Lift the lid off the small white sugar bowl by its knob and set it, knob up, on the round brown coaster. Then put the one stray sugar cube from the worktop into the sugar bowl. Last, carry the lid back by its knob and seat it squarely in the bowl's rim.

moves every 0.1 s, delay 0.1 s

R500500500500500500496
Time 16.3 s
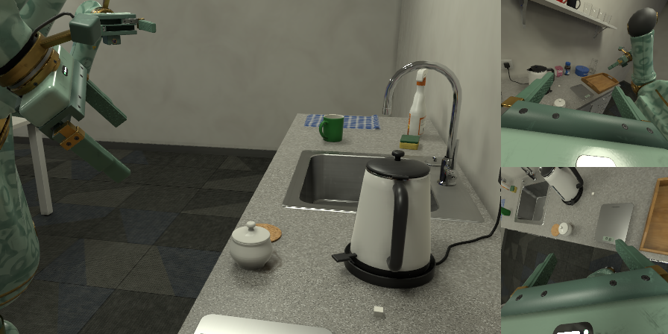C518 R458537398553575540522533408110e434471444 L434507523557507418418501443110e365563583

R508504502499501500500
R522510505497501500493
R535517509494502500500 L500500500
R544522512493503500493
R547525513493503499500
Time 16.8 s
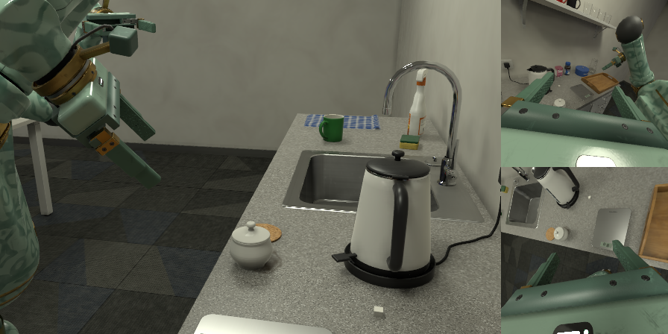C518 R469542401554577534520527406093e441478450 L434507523557507418418501443110e365563583

R547526513492503498494
R546526513492503497500
R546528515493502496494
R544529518493501496500
R542530522493500496494
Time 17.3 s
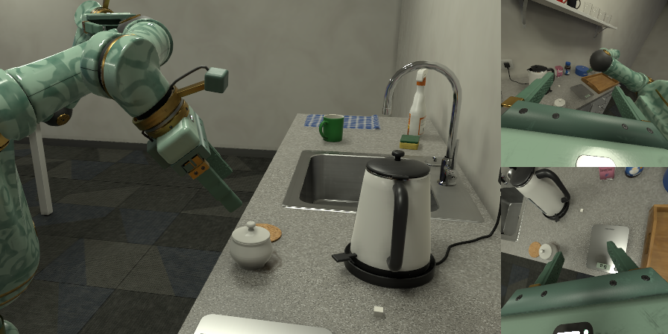C518 R497559409558579520517512402081e452518470 L434507523557507418418501443110e365563583

R533527525494499496500e489568519
R522523527496499496500e484568514
R515519527496498496493e482580504
R510520533497496497500e477591492
R506524543498494498500e468590484
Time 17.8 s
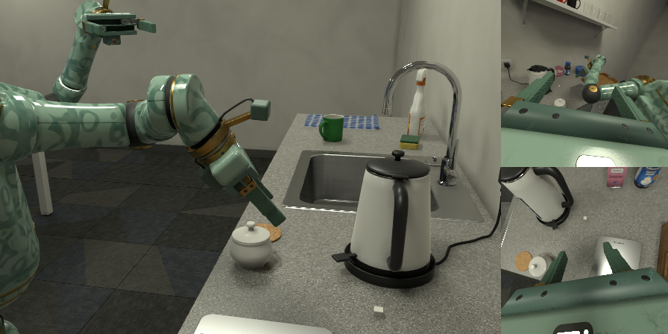C518 R509571424561578514520502402068e444559474 L434507523557507418418501443110e365563583

R502520537499495499500e473570478
R500510519e489549472
R500502505501498499500e501536467
Re505531463
Re506529460
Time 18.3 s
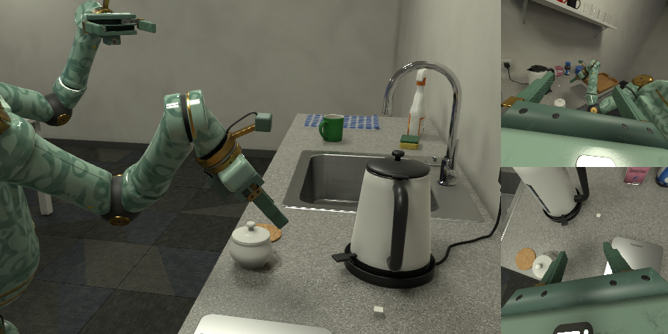C518 R510577434561578516525501403068e438586459 L434507523557507418418501443110e365563583

Re507526457
R499505512500498500494e498520470
R497515532500494501500
R492521547499492502494
R487521552498491504500
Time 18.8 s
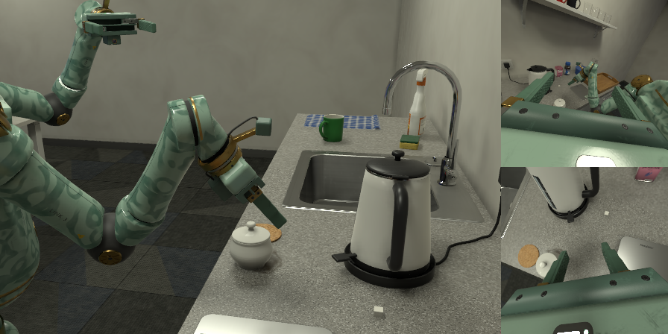C518 R509582443559579519530500405055e436595448 L434507523557507418418501443110e365563583

R482518551498490507494e481505508
R477516548497491509500e487505502
R475514542496492509497e488502506
R478509534497494507500e492501504
R484505523498496505500e497502499
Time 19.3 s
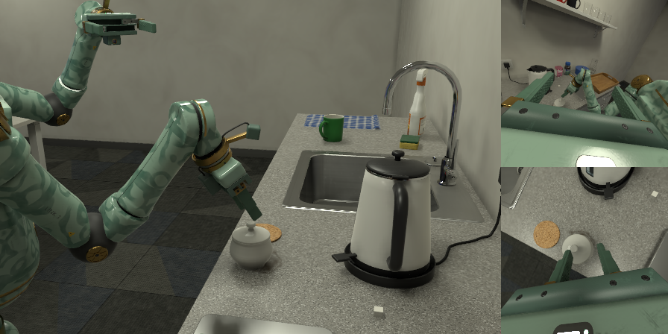C518 R499591468545587522544500410047e426597454 L434507523557507418418501443110e365563583

hold
R499500501
hold
hold
R505511501499499503495
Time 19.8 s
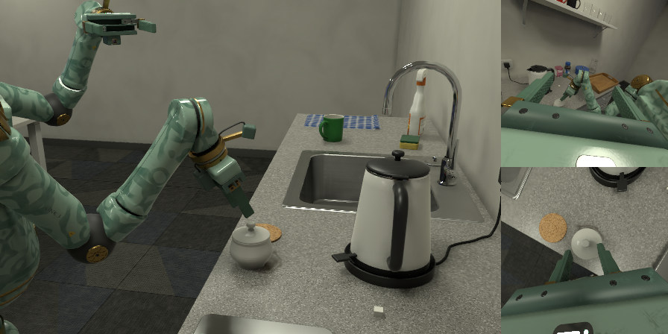C518 R496592472542588521546500411047e425597453 L434507523557507418418501443110e365563583

R510521502497498506486
R511522502
R508517503
R503511502500500500500
R501505501
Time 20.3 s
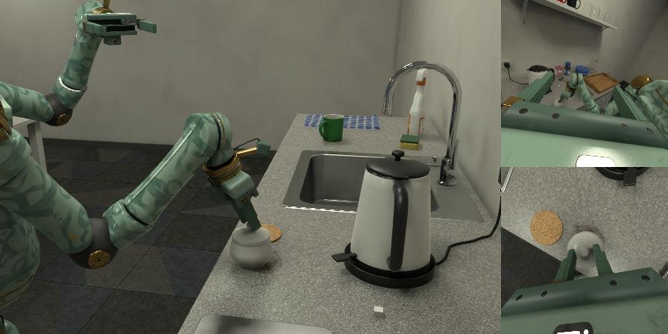C518 R500601474536591519548500412033e427598450 L434507523557507418418501443110e365563583

R501502500
hold
hold
R499499500500500500468
hold
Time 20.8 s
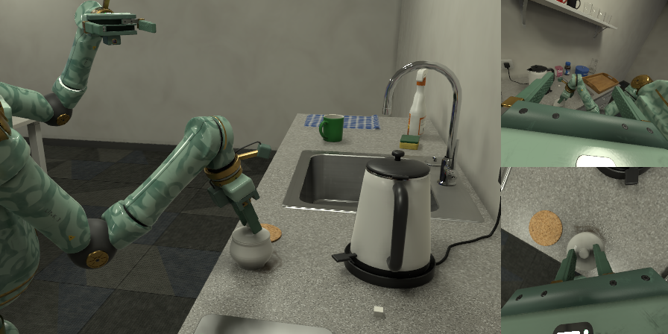C518 R500602474536591519548500412019e426598450 L434507523557507418418501443110e365563583

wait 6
R499499499
hold
hold
hold
R500493500
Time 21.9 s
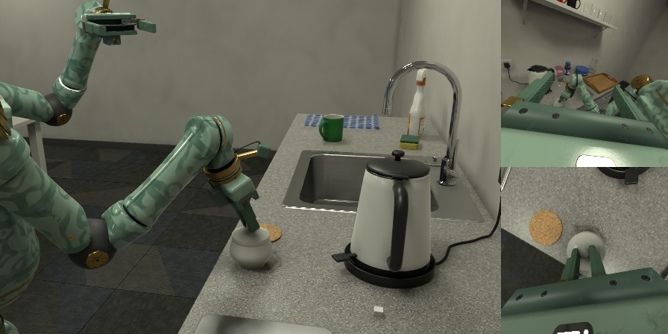C518 R500602474536591519548500412019e426599450 L434507523557507418418501443110e365563583

R500486502
R502482510500498500500
R503482520500497500500
R505491532500496500500
R507503542501495500500
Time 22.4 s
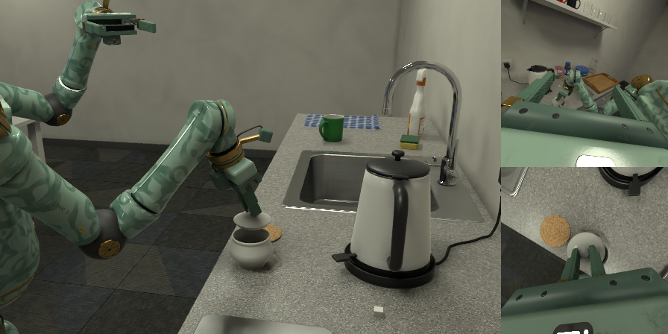C518 R502595480535591520550500413019e431595453 L434507523557507418418501443110e365563583

R508511546501494500500e505492508
R507516546501493499500e509495500
R506523540501494499500e507498497
R505529533501494500500e503499499
R503530521501496500500e499503496
